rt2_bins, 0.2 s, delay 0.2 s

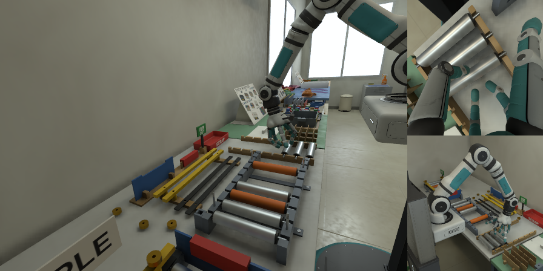R 439 -84 55, -34 9 -94, 94 -1 -34, 44, tips 0 -30 147, 110 -36 132, 18 24 147, -18 24 146, -106 -34 136. Base. Camera 294 873 421, 50 -81 -31, -86 -50 -8

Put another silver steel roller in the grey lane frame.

0 127 128 124 128 128 128 184 128 128 128 128 128 128 128 128 128 128 128 128 128 128 128 128 128 128
